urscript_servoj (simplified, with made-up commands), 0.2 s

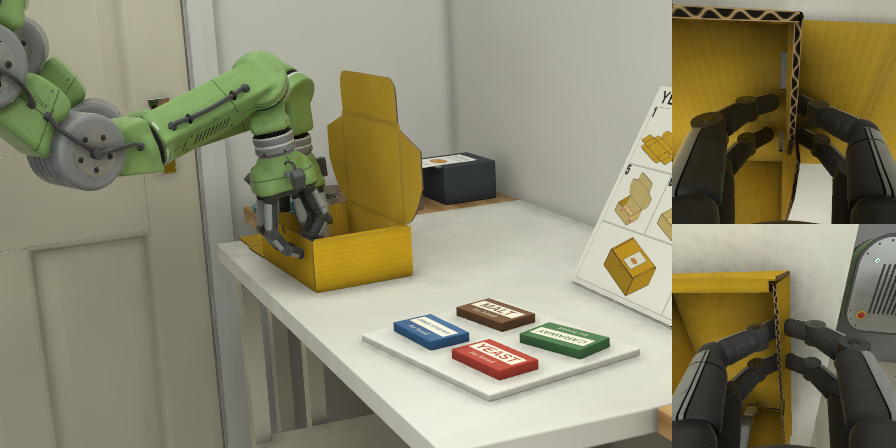R joints -24 -19 53 72 136 120 -20, 459 -45 55, 15 1 -99, -99 -5 -16, 0, tips 19 -7 144, 18 6 142, -18 6 142, -18 -7 143. L joints -9 7 18 78 137 122 61, 528 131 17, 8 1 -100, -7 100 0, 9, tips 19 13 144, 18 -12 144, -18 -17 147, -18 18 146. Torso joints 801. Base. Camera 10 -1593 467, 30 92 -23, 94 -33 -7
right: servoj([-0.4177, -0.3390, 0.9267, 1.2499, 2.3763, 2.0864, -0.3552])
right: rq_move(255)
right: set_thumb([0.019, -0.007, 0.144])
right: set_index([0.018, 0.006, 0.142])
right: set_middle([-0.018, 0.006, 0.142])
right: set_ring([-0.018, -0.007, 0.143])
left: servoj([-0.1572, 0.1289, 0.3129, 1.3597, 2.3875, 2.1290, 1.0592])
left: rq_move(237)
left: set_thumb([0.019, 0.013, 0.144])
left: set_index([0.018, -0.012, 0.144])
left: set_middle([-0.018, -0.017, 0.147])
left: set_ring([-0.018, 0.018, 0.146])
set_torso([0.801])
set_base([0.000, 0.000, 0.0000])

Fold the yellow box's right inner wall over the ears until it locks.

right: servoj([-0.4173, -0.3301, 0.9020, 1.2456, 2.3945, 2.0555, -0.3369])
right: set_thumb([0.019, 0.010, 0.134])
right: set_index([0.018, -0.018, 0.128])
right: set_middle([-0.018, -0.018, 0.128])
right: set_ring([-0.018, 0.019, 0.127])
left: servoj([-0.1474, 0.1568, 0.4071, 1.3060, 2.2460, 2.3689, 0.8880])
left: rq_move(210)
left: set_thumb([0.019, 0.020, 0.146])
left: set_index([0.018, -0.019, 0.146])
left: set_middle([-0.018, -0.019, 0.147])
left: set_ring([-0.018, 0.019, 0.146])
set_base([0.000, 0.000, -0.0001])
